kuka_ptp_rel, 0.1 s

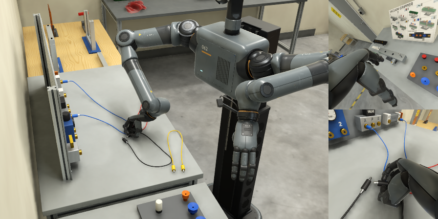R joints 65 58 -100 118 -146 91 8, 423 -218 2, 47 11 -87, 5 -99 -9, 2, tips 17 33 107, 25 59 108, 6 43 75, -13 40 66. L joints 69 125 -67 122 -100 68 -112, 441 435 303, 0 0 -100, -71 -71 0, 96, tips 17 13 122, 29 -106 123, 6 -107 125, -18 -107 121. Torso joints 730. Base. Camera 1175 1002 1075, -52 -66 -54, -79 61 2

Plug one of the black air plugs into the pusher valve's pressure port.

R: PTP_REL {A1 0.37, A2 0.47, A3 0.17, A4 0.61, A5 0.37, A6 0.25, A7 -0.17}
R: GRIP(0.0)
R: SET_thumb({thumb_x 0.6, thumb_y 3.5, thumb_z -1.3})
R: SET_index({index_x 0.0, index_y -2.9, index_z -1.5})
L: PTP_REL {A1 -0.01, A2 0.03, A3 -0.04, A4 -0.02, A5 0.01, A6 -0.06, A7 -0.04}
